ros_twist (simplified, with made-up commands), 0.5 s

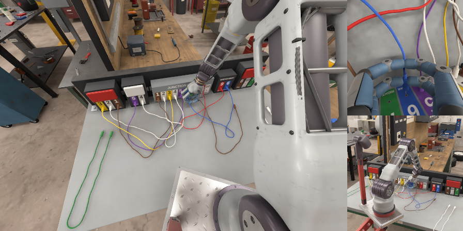R 748 263 37, -16 30 -94, -42 84 34, 0, tips 19 -7 129, 18 5 130, -18 10 129, -18 -11 129. Base. Head 16 55. Camera 243 210 594, 55 16 -82, 28 -96 0

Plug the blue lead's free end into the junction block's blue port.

twist: {linear: {x: 0.019, y: 0.011, z: 0.000}, angular: {x: 0.00, y: 0.00, z: 0.00}}
gripper: {position: 0.000}
thumb: {thumb_x: 0.000, thumb_y: 0.000, thumb_z: 0.000}
index: {index_x: 0.000, index_y: 0.000, index_z: 0.000}
middle: {middle_x: 0.000, middle_y: 0.000, middle_z: 0.000}
ring: {ring_x: 0.000, ring_y: 0.000, ring_z: 0.000}
cmd_vel: {linear: {x: 0.000, y: 0.000}, angular: {z: 0.000}}
head: {pan: 0.00, tilt: 0.00}
